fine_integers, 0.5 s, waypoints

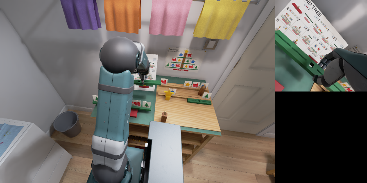R 31 -570 1042, -8 3 -100, 3 -100 -4, 29, tips 15 25 124, 21 68 125, 4 69 125. Base. Head -80 47. Camera -44 94 1650, 12 -67 -73, -98 -17 0
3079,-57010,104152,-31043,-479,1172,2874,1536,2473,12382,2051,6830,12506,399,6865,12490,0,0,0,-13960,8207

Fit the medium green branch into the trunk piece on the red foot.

3004,-57009,104190,-31045,-477,1130,1380,1536,4273,11982,2051,5530,12206,422,6358,12374,2800,-1,-18,-13962,8207
